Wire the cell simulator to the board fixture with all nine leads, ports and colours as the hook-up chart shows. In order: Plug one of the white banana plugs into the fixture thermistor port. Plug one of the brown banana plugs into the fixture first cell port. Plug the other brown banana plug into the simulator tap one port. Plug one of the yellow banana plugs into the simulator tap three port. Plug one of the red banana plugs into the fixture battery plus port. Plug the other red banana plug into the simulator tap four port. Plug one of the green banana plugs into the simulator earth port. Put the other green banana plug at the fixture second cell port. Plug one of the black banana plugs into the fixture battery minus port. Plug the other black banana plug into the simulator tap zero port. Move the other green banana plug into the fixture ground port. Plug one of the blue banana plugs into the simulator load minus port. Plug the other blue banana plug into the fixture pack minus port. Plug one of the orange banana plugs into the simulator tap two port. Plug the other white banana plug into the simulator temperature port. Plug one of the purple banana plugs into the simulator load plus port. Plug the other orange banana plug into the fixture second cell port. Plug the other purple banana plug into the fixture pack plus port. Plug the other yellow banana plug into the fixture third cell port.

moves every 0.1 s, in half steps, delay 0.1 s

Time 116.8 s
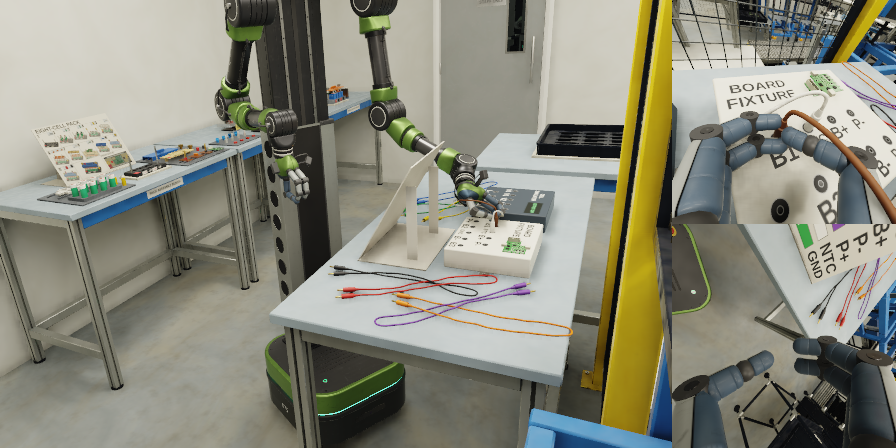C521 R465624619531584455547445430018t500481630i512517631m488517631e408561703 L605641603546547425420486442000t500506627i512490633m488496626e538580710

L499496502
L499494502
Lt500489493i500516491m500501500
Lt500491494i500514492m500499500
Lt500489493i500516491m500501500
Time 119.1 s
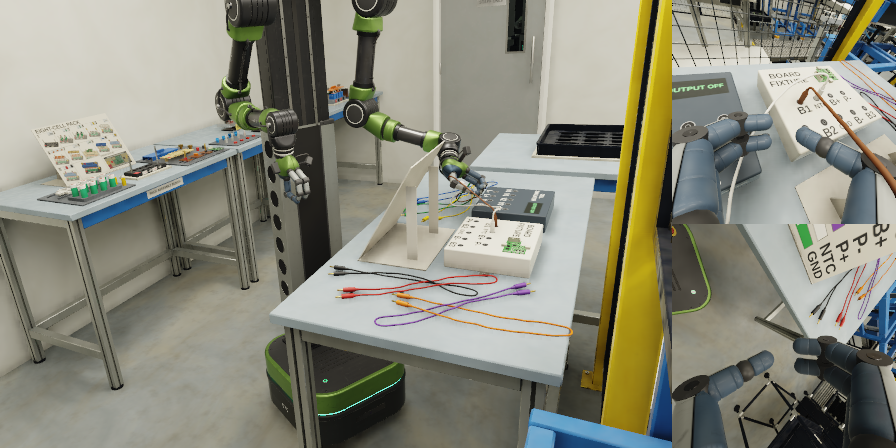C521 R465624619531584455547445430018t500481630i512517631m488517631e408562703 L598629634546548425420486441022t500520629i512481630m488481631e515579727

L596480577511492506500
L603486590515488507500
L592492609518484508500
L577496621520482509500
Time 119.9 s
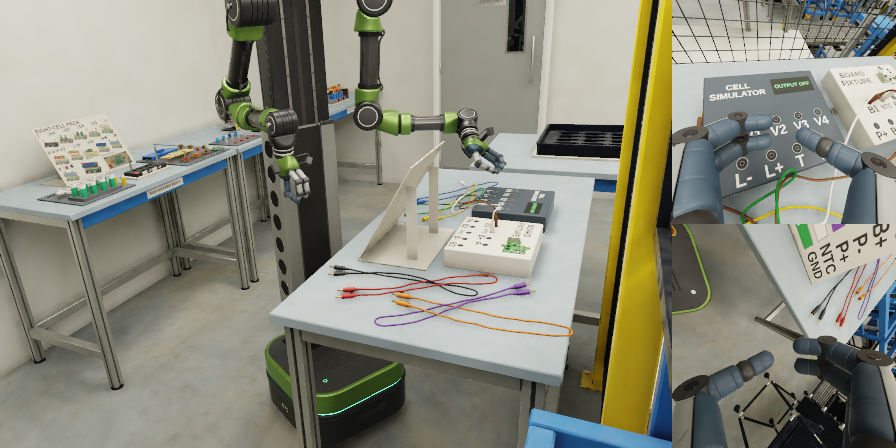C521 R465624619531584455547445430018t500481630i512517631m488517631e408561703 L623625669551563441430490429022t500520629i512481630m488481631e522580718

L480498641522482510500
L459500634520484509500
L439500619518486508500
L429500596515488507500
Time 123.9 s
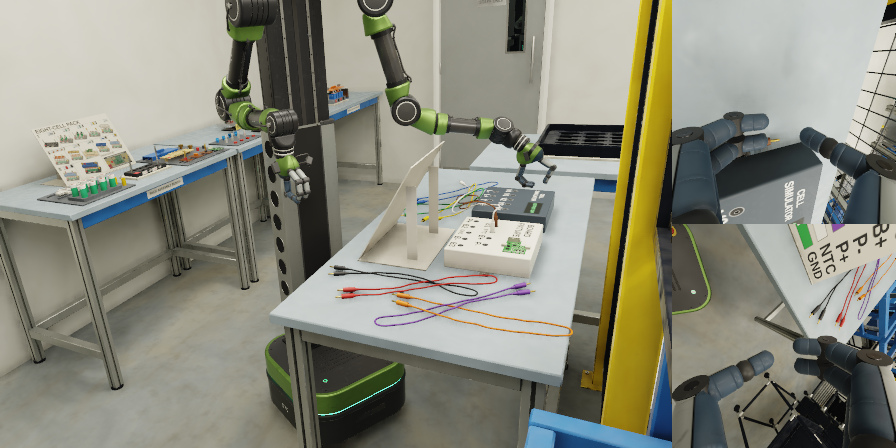C521 R465624619530584455547445430018t500481630i512517631m488517631e408561703 L667649694529594482580466450030t500524629i512477630m488477631e554578716

L488512462501498498500
L489514465
L488520466
L489526469500498500500
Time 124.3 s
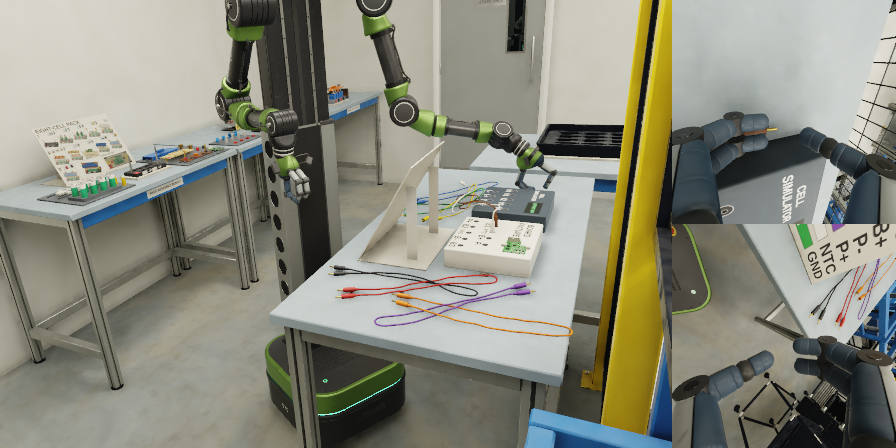C521 R465624619530584455547445430018t500481630i512517631m488517631e408561703 L665651687529594483580466451030t500524629i512477630m488477631e553578715

L493528478
L495524490
L497518497
L498514499
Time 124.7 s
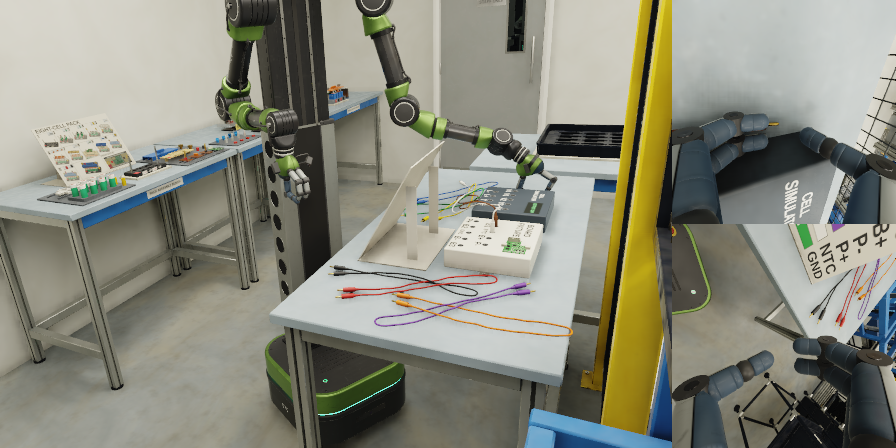C521 R465624619530584455547445430018t500481630i512517631m488517631e408561703 L664656683529594483581466452030t500524629i512477630m488477631e554578714

L498510499
hold
hold
L498506499i500499501
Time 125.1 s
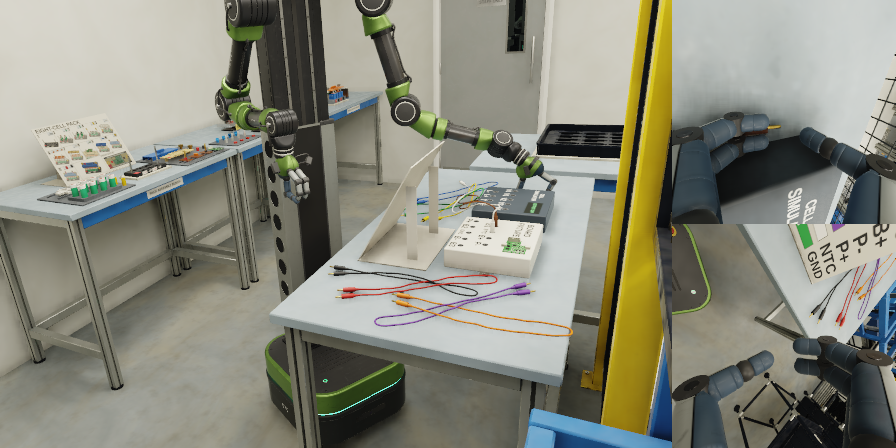C521 R465624619531584455547445430018t500481630i512517631m488517631e408561703 L664657683529594483581466452029t500524629i512478630m488478630e555578714

hold
hold
L501506504m500498501
L504506512
L510504520i500499502
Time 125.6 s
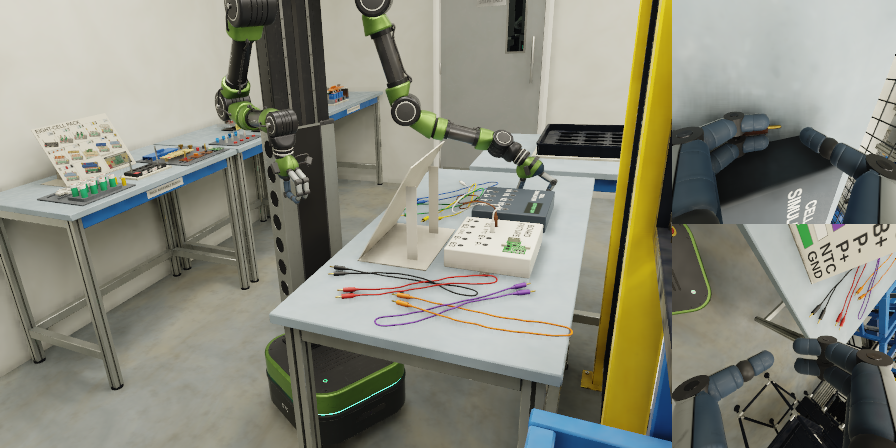C521 R465624619531584455547445430018t500481630i512517631m488517631e408561703 L664657683529594483581467452029t500524629i512478630m488478630e555578714

L514504526
L517506531i500499501
L519506536m500498502
L519506536
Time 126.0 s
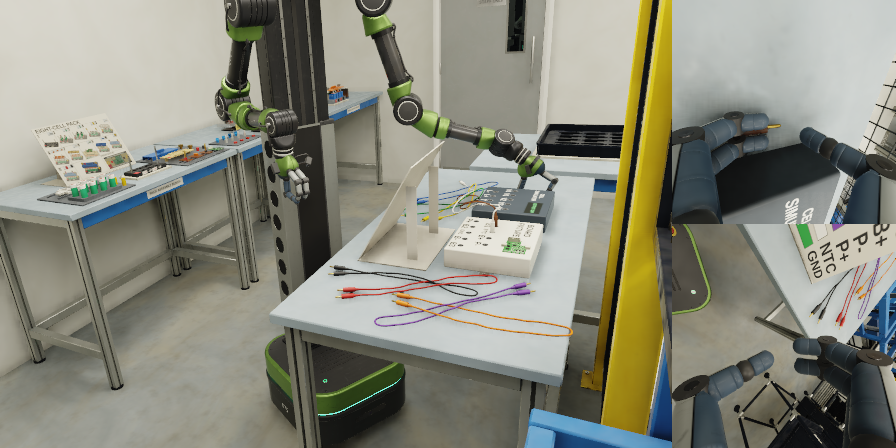C521 R465624619531584455547445430018t500481630i512517631m488517631e408561703 L666657687529594483581467452030t500524629i512477631m488478630e557577714

L519506536
L518506534m500497501
L518506534i500499500
L516506529
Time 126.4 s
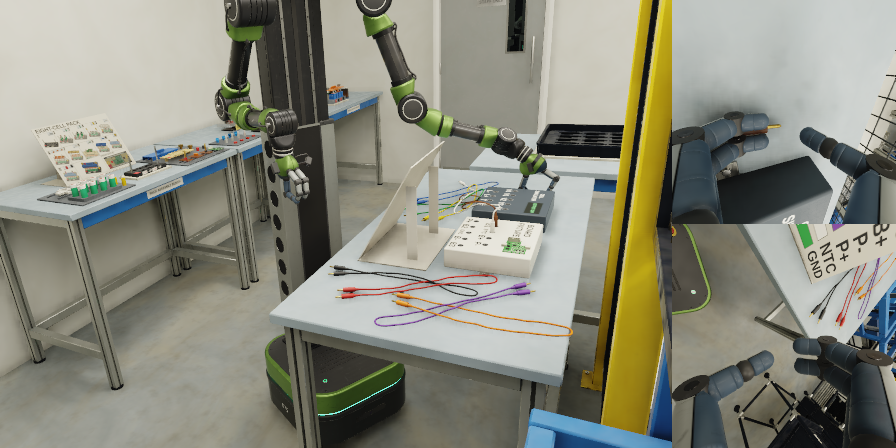C521 R465624619531584455547445430018t500481630i512517631m488517631e408561703 L670657693529594483581467452030t500524629i512477631m488478631e561576715

L511506523m500497502
L507506517
hold
hold
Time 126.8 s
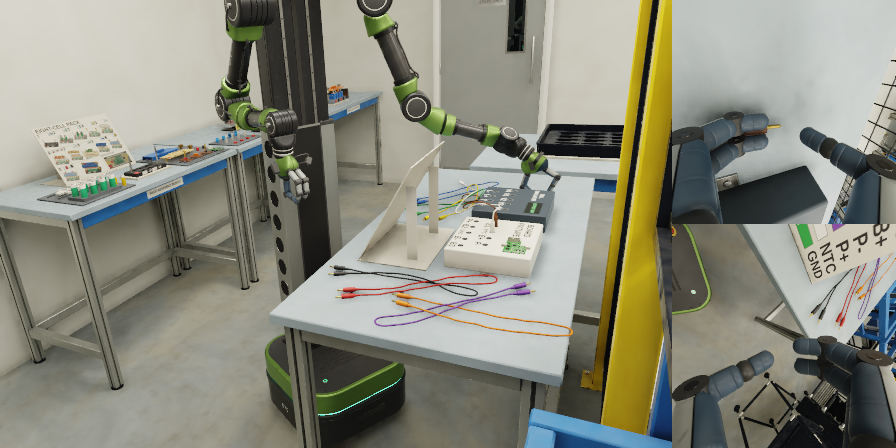C521 R465624619531584455547445430018t500481630i512517631m488517631e408561703 L672657696529594483581467452030t500524629i512477631m488477631e563575716

hold
hold
L500488506503504497500t500496500i500504500m500503501
L503472510510510495500t500495500i500505500m500505500
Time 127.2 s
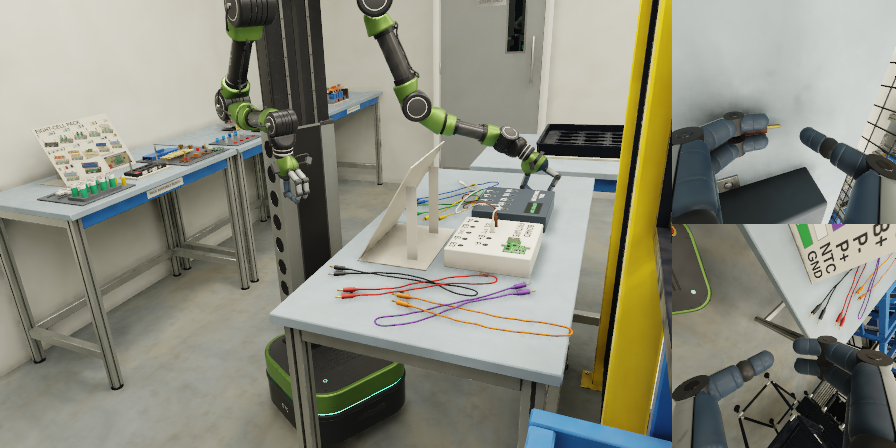C521 R465624619531584455547445430018t500481630i512517631m488517631e408561703 L672657697529594483581467452030t500524629i512477631m488477631e563575717

L508464513525522487500t500495500i500505500
L509464516542534483500t500496498i500503499m500504498
L507470517554544478500t500492496i500506497m500507497
L507474517560550478500t500500501i500501500m500501500
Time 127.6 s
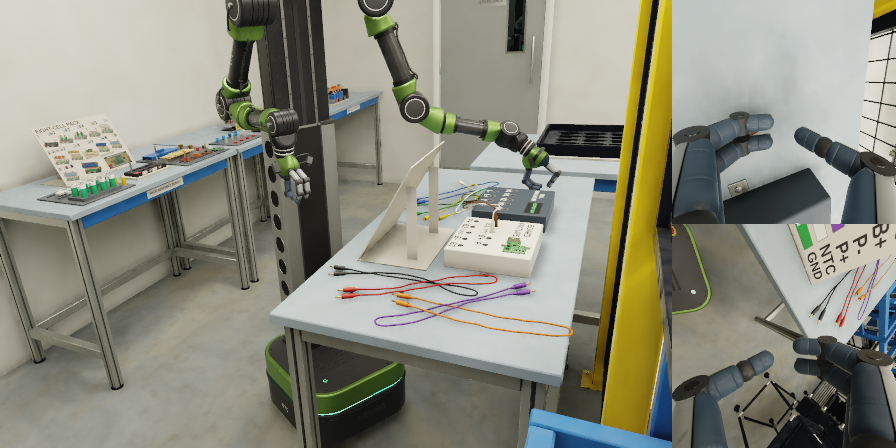C521 R465624619530584455547445431018t500481630i512517631m488517631e408562703 L674652700534594495571471436019t500518628i512482630m488482630e561576716

L508478520561552476500t500502502m500499501
L508482520561552476500
L508486520560552478500
L506490519560554478500
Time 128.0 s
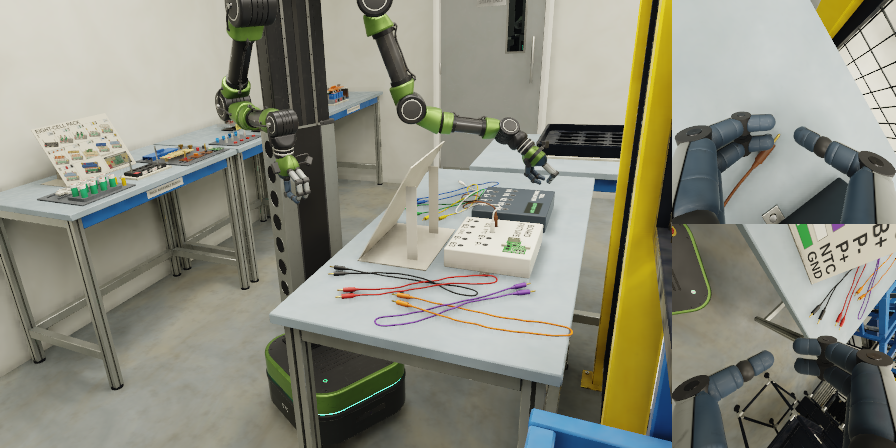C521 R465624619530584455547445430018t500481630i512517631m488517631e408562703 L676648703548586516544492411018t500518630i512483630m488483631e559577716

L506490519560554478500
L506490519558556478500
L506490521558556479500
L504492520557556481500
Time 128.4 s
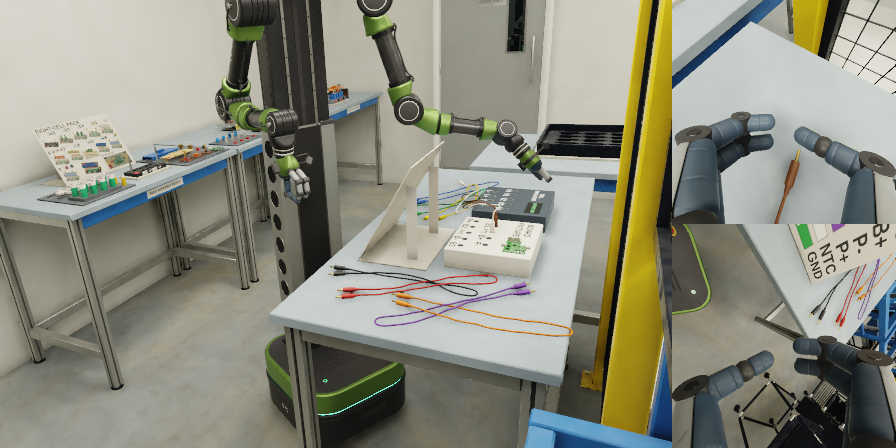C521 R465624619530584455547445430018t500481630i512517631m488517631e408561703 L678647707566571526514522403019t500519630i512483630m488483631e557577715

L503492522557558481500
L504492520557558481500
L503492522556560483500
L503492522556560483500
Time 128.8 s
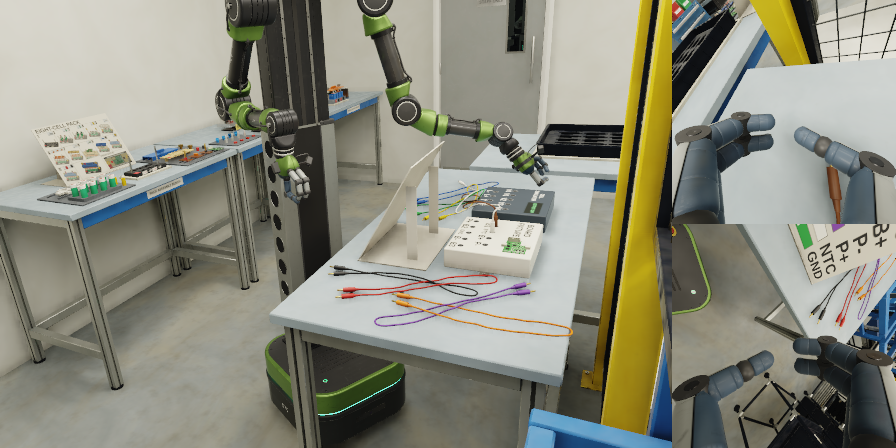C521 R465624619530584455547445430018t500481630i512517631m488517631e408561703 L679645710581554521486554417019t500519630i512483630m488483631e554578716

L503494522556560485500
L503494522555560487500
L502492524554562489500
L502490524554562489500
